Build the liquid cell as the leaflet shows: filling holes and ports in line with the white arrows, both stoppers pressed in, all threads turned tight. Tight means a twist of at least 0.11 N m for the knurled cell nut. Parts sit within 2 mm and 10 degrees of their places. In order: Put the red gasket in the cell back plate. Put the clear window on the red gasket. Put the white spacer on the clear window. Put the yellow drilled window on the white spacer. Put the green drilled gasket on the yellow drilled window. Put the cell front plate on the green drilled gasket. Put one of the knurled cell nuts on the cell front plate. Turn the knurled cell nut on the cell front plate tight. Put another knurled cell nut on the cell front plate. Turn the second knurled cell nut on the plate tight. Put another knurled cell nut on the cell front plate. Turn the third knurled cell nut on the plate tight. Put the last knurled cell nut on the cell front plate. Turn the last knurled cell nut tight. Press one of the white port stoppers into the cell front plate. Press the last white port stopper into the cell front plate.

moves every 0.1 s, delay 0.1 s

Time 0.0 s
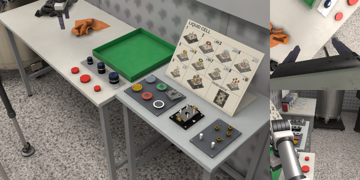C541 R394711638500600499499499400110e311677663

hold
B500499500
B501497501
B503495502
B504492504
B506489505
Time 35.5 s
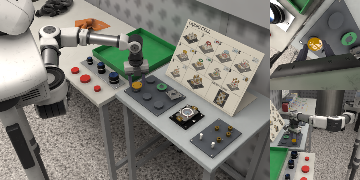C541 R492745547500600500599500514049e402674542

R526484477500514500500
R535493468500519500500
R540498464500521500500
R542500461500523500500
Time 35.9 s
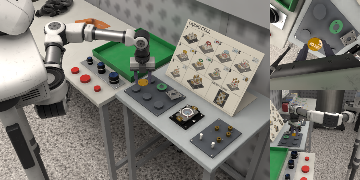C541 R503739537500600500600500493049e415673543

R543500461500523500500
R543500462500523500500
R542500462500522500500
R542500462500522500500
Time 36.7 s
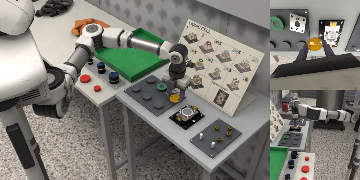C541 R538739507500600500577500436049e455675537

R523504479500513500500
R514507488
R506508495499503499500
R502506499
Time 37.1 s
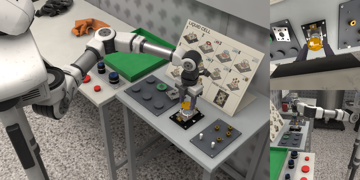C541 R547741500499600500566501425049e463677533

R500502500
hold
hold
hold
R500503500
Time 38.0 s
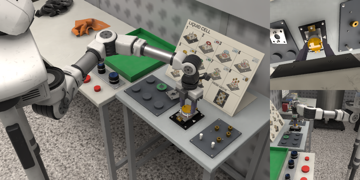C541 R547746500500600500567500425049e463680533

R500509500
hold
hold
R500500500
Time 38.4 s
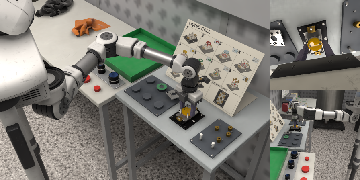C541 R547749500500600500566500425049e463681533

hold
hold
R500500500500500500513
hold
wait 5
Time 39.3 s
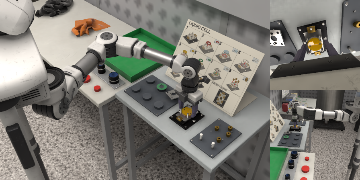C541 R547749500500600500566500425062e463681533

hold
R500494500
R499487501
R497480505501498500500
R494479512500494500500
R488486525500488500500
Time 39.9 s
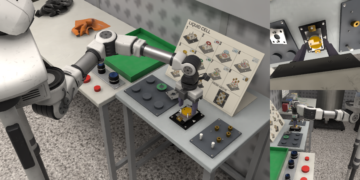C541 R546743501500600500568500426062e461677534

R482495537500483500500
R477500547500479500500
R475501550500477500500
R475501552500476501500e466504513
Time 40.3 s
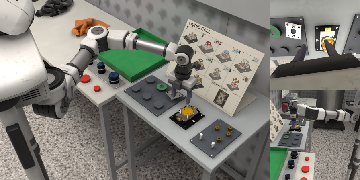C541 R538741517500600500584500445062e448676539

R475501551500476501500e467504511
R476502550500477500500e468501509
R477502547500479500500
R481506539500484500500
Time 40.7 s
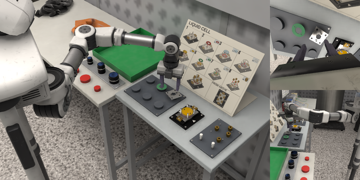C541 R527741537500600500597500475062e435677543

R486511529500489500500
R491512518
R495510510501498500500
hold
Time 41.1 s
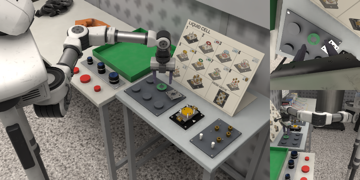C541 R521745547500600499599500489062e431679544

hold
R500500500
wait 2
R500504500
R500508500
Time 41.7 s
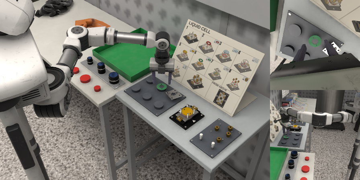C541 R521746548500600500599500489062e431679544

R500513500
R500514500500501500500
R500511500
R500507500
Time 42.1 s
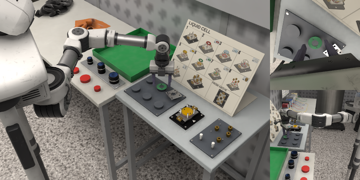C541 R521751548500600500599500488062e431682544

hold
hold
hold
R500500499500500500485
hold
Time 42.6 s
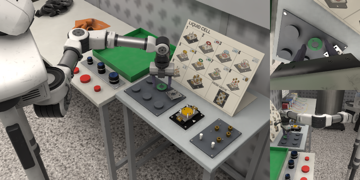C541 R521752548500600500599500488062e431682544

hold
hold
hold
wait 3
R500495500
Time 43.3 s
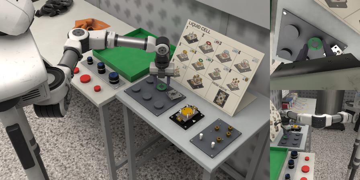C541 R521752548500600500599500488049e431682544

R500488500
R501477499500499500500
R503470496500498500500
R507473486500494500500
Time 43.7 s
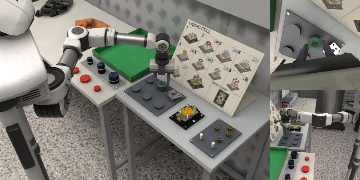C541 R522744547500600500599500489049e431678543

R512482475500490500500
R518491463500485500500
R522497456500482500500
R524500452500481500500
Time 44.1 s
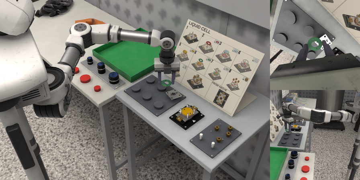C541 R529739534500600500600500508049e438674542

R524500453500480500500
R523500452500480500500
R523500452499480500500
R522501455499482500500
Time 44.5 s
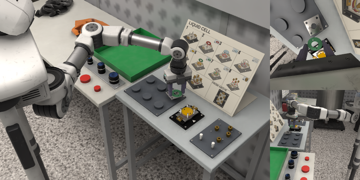C541 R539739515500600500594500535049e451673537

R520501460500484500500
R516503468500487500500
R512504476500490499500
R507507487500494499500
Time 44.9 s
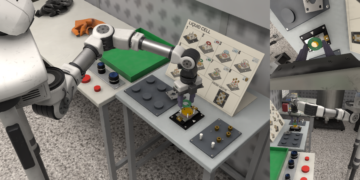C541 R546740501500600500585500553049e462673533

R503508495
hold
R500502500
hold
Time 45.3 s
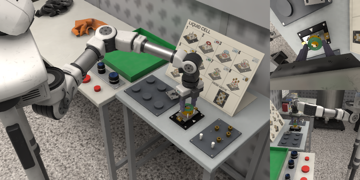C541 R547742500500600500584500554049e463674532

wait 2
R500500500500501500500
R500501500500503500500
R500502500500504500500
R500505500500504500500
R500508500
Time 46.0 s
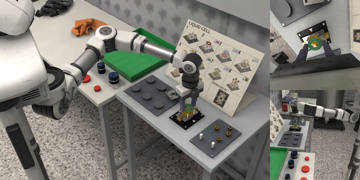C541 R547743500500600500586500551049e463674532

R500511500
R500510500
R500508500
hold
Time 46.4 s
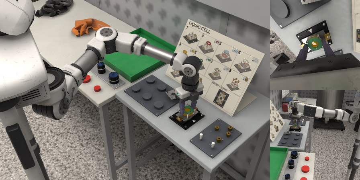C541 R547747500500600500587500550049e463676533

hold
hold
R500500500500500500513
hold
hold
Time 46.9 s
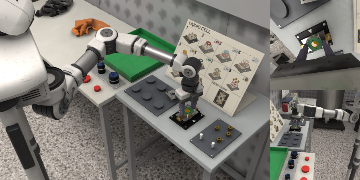C541 R547748500500600500587500550051e463676533

hold
hold
hold
R500493500
R499486501500500500506
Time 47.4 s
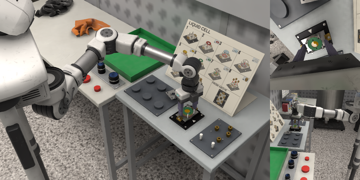C541 R547747500500600500587500550062e463676533

R497482508
R494484518500501500500
R489490534500502501500
R485497546500503501500
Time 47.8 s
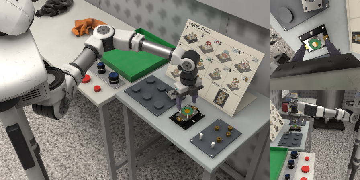C541 R544741507500600500587500548068e458673534

R483501552500503500500
R483503551500503500500
R485506544500502500500
R488509534500502500500
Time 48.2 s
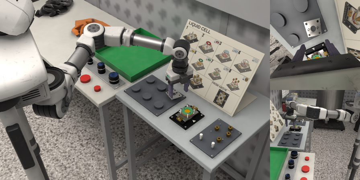C541 R537742527500600500589500545068e448674539

R493510521
R496508512
R499505505
hold
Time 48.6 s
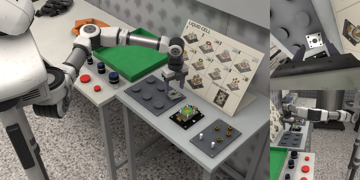C541 R535745533500600500590500544068e445676540

hold
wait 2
R500504500
R500509500
R499514499
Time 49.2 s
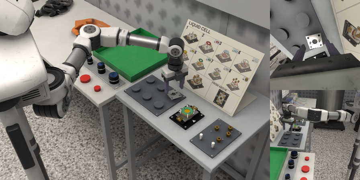C541 R535746533500600500590500544068e445677540

R499515499500499500500
R500512500
R500507500
R500503500
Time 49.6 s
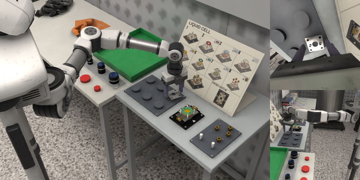C541 R535751533500600500589500545068e445679541

hold
hold
R500500500500500500485
hold
hold
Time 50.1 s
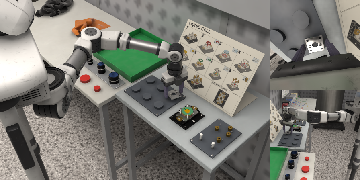C541 R534752533500600500589500545066e445679541

hold
hold
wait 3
R500494500
R500486499500501500500
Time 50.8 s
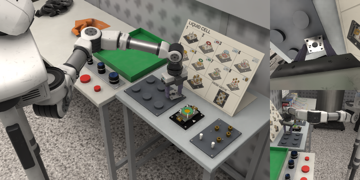C541 R534751533500600500589500545055e445679541

R501475497500503500500
R503468494500507500500
R505473485500517500500
R508483476500528500500
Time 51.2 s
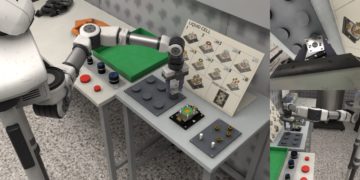C541 R536740530500600500594500535055e445674540

R510493468500537501500
R512497465500541501500
R513500463500542500500
R513500463500542500500
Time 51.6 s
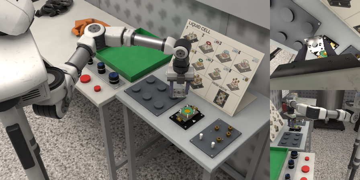C541 R541739516500600500598500481055e453674537

R512500465500541500500
R511500467499538500500
R509502473499531500500
R507504479500523500500
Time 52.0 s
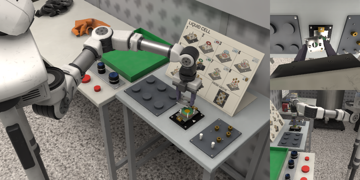C541 R546739503500600500575500434055e460676534

R504507488500514500500
R502508494500507500500
hold
R500502500
